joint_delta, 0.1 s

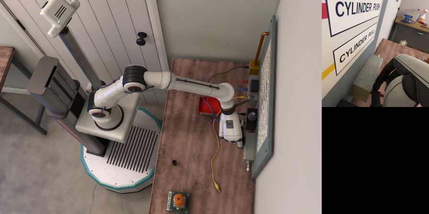R joints -14 34 82 -66 68 109, 788 38 80, 35 5 -94, 15 -99 0, 0, tips 21 51 155, 26 79 158, 9 64 89, -15 61 79, -32 59 72. Torso joints 458. Base. Camera 727 -518 1739, -21 34 -92, 95 29 -11

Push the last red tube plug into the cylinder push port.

R504471518502509492501t500498500i501501500m500500500r500501500l501500500 B500500500
